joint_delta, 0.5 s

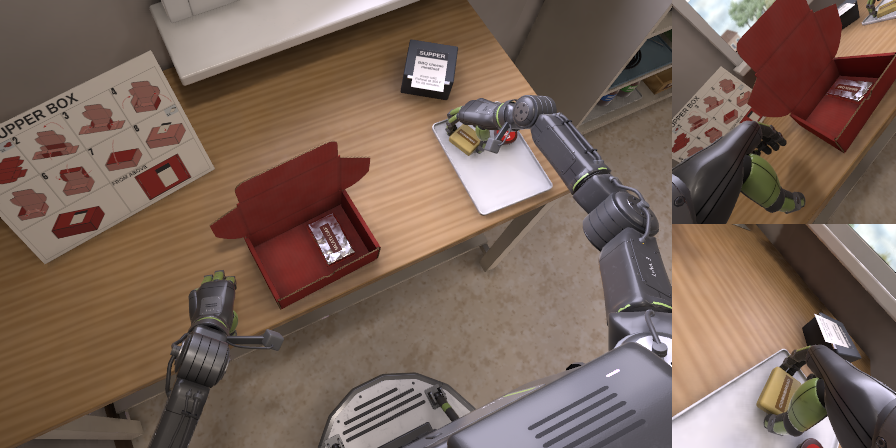R joints 51 39 -48 41 83 -46 -40, 618 -402 801, 0 0 -100, 92 38 0, 64, tips 15 6 124, 24 84 126, 6 85 126, -10 40 66, -21 39 60. L joints 18 58 -29 126 41 -66 30, 432 240 918, 6 -1 -100, -95 31 -6, 73, tips 15 -3 124, 21 -90 125, 4 -91 125, -12 -91 122, -27 -91 109. Torso joints 463. Base. Camera 148 166 1885, 34 -17 -92, -42 -91 1

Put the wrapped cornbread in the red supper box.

R500500500500500500500482t500510500i500496500m500494499r500500494l501500495 L500500500500500500500499t500500499i500501500m500500500r500500500l499499499 B500500500
